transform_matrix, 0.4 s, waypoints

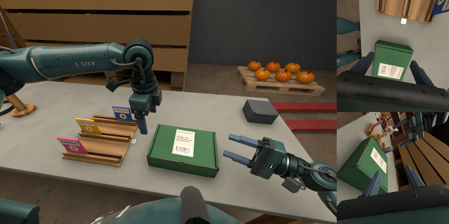R 378 -144 140, 34 94 -6, 20 -1 98, 60. L 411 124 187, 3 0 -100, 100 -5 3, 90. Base. Head 9 41. Camera 112 13 492, 74 11 -66, 15 -99 0
right matrix: -0.919 0.200 0.340 0.378 0.345 -0.009 0.938 -0.144 0.191 0.980 -0.061 0.140; gripper: 0.060
left matrix: 0.053 0.998 0.026 0.411 0.999 -0.053 0.002 0.124 0.003 0.026 -1.000 0.187; gripper: 0.090
base: 0.000 0.000 0.000
head: 0.151 0.720

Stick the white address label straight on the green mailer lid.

right matrix: -0.919 0.200 0.340 0.378 0.346 -0.008 0.938 -0.144 0.191 0.980 -0.062 0.140
left matrix: 0.052 0.998 0.025 0.412 0.999 -0.053 0.007 0.129 0.008 0.024 -1.000 0.189
head: 0.150 0.718
